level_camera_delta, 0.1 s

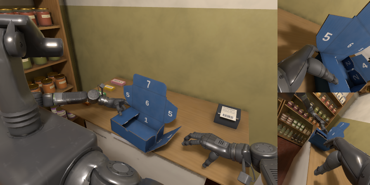R 226 513 426, -38 87 33, -65 -50 57, 94, tips 15 -7 124, 21 101 126, 4 101 126, -12 102 122, -28 101 104. L -56 541 733, 66 36 -66, -67 -10 -73, 96, tips 29 15 121, 23 -98 126, 6 -106 125, -9 -40 66, -21 -39 60. Base. Camera 1469, 0 49 87, 100 -1 0

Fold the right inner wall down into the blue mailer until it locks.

R500521500500499499501t500500500i500500500m500500500r500500500l500500500 L501508498502500500491t485493502i501501500m500500500r500501501l501499501 B500500500
